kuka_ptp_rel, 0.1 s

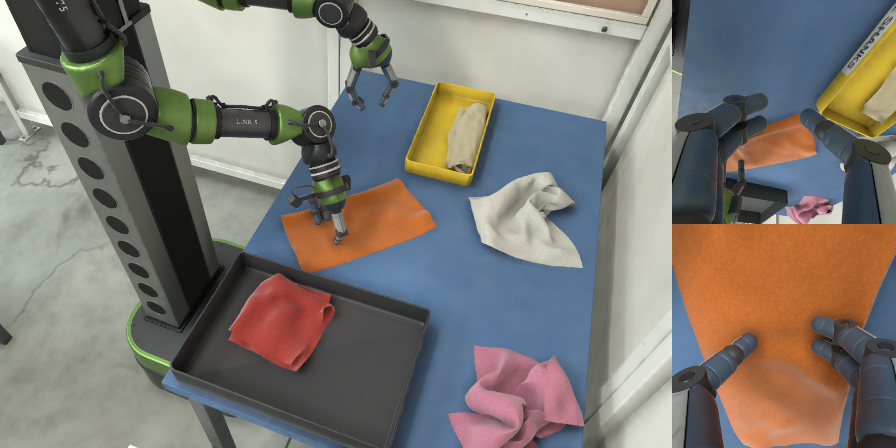R joints -43 1 70 -42 -72 -81, 391 -23 18, 0 0 -100, -76 65 0, 49, tips 0 -33 146, 12 33 147, -12 33 147. L joints 9 -26 115 -7 -47 -158, 380 259 152, 10 -11 -99, 91 42 5, 29, tips 0 23 145, 12 -23 147, -12 -22 146. Torso joints 823. Base. Camera 682 -713 892, -24 61 -75, 93 37 0

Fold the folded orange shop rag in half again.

R: PTP_REL {A1 -0.54, A2 0.17, A3 -0.23, A4 0.26, A5 -1.53, A6 2.35}
R: GRIP(49.4)
L: GRIP(29.0)
